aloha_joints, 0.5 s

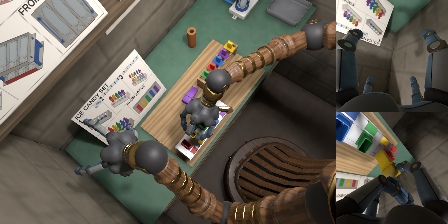R joints 11 45 -84 101 56 -71 -20, 458 290 214, -10 52 -85, -17 83 53, 0, tips 0 34 114, 30 0 181, 0 -6 140, -30 0 181. L joints 82 20 -53 137 9 -103 -18, 566 576 422, 59 40 -71, -80 12 -59, 195, tips 0 110 179, 110 0 179, 0 -110 179, -110 0 179. Torso joints 538. Base. Camera 271 431 1211, 31 -11 -94, -63 -77 -11
[1.434, 0.349, -0.921, 2.387, 0.162, -1.799, -0.306, 1.00, 0.000, 0.110, 0.179, 0.110, 0.000, 0.179, 0.000, -0.110, 0.179, -0.110, 0.000, 0.179, 0.193, 0.777, -1.465, 1.757, 0.975, -1.248, -0.349, 0.00, 0.000, 0.034, 0.114, 0.030, 0.000, 0.181, 0.000, -0.006, 0.140, -0.030, 0.000, 0.181, 0.538, 0.000, 0.000, 0.000]

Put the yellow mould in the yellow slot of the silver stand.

[1.434, 0.349, -0.921, 2.386, 0.162, -1.798, -0.307, 1.00, 0.000, 0.110, 0.179, 0.110, 0.000, 0.179, 0.000, -0.110, 0.179, -0.110, 0.000, 0.179, 0.185, 0.767, -1.468, 1.735, 0.967, -1.233, -0.361, 0.00, 0.000, 0.034, 0.120, 0.028, 0.000, 0.180, 0.000, -0.014, 0.129, -0.028, -0.001, 0.180, 0.538, 0.000, 0.000, 0.000]
